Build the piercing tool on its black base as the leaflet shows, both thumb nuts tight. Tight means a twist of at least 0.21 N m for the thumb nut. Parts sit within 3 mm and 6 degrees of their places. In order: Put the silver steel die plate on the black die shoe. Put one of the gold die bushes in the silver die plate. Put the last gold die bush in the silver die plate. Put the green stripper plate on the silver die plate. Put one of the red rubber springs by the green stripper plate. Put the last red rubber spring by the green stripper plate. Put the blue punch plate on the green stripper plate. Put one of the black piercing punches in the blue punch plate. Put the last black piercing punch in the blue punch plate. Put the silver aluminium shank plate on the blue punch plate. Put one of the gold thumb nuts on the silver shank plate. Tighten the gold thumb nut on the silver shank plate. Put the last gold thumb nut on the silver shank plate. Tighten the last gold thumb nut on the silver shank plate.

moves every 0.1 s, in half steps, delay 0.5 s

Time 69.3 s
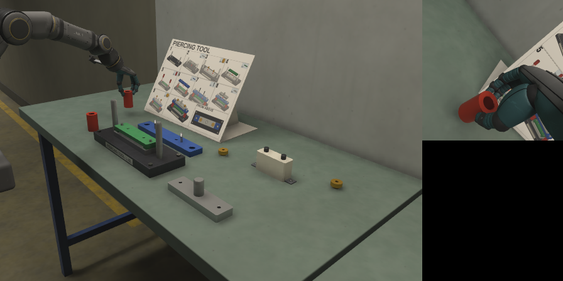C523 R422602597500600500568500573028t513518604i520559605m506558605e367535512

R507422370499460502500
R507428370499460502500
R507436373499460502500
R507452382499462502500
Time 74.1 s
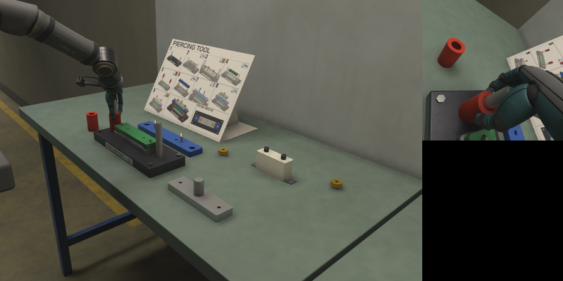C523 R425603538498600499504501600030t513517604i520560605m505558605e376520467

R500428500t500491500i500510500m500511500
R500406500t500493500
R492394505500498500500t500496500
R471408520501492498500
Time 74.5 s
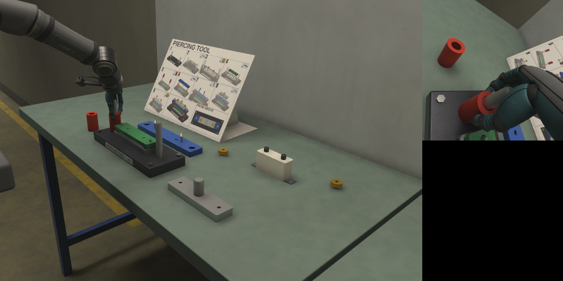C523 R425603538498600499504501600033t513515605i520561605m505560605e375520467

R447438540501486498500
R430492553501482498500
R422540558500480500500
R423570556500480500500
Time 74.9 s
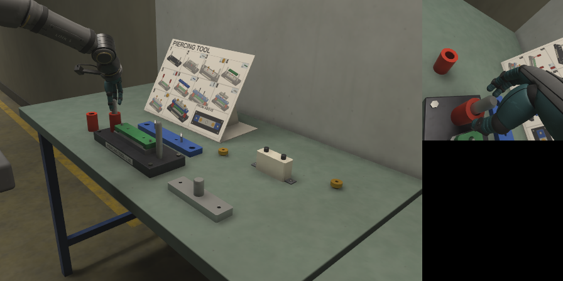C523 R425593538498600499504501600050t513508605i520570605m505570606e371517468

R428578552500480500500
R437572546501480498500
R448562539501480498500
R458550530501482498500
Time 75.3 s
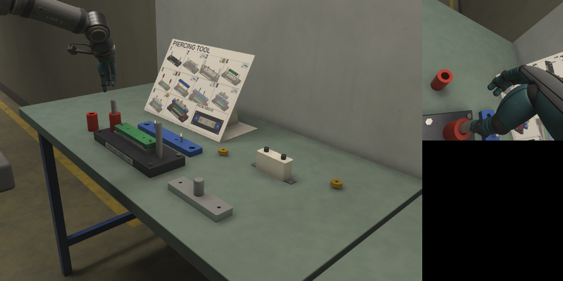C523 R419581543499600499499501600053t513507605i520572605m505571605e364514470

R469538523503486499500
R480524514
hold
hold
